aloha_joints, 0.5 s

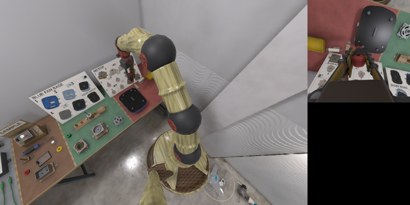R joints -13 27 15 76 0 62 155, 685 154 1065, 0 0 -100, -61 79 0, 30. Torso joints 230. Camera 42 172 1704, 47 -16 -87, -32 -95 0
[-0.229, 0.464, 0.260, 1.330, 0.003, 1.080, 2.708, 0.23, 0.230]

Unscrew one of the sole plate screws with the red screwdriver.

[-0.229, 0.480, 0.279, 1.337, 0.003, 1.039, 2.690, 0.01, 0.230]
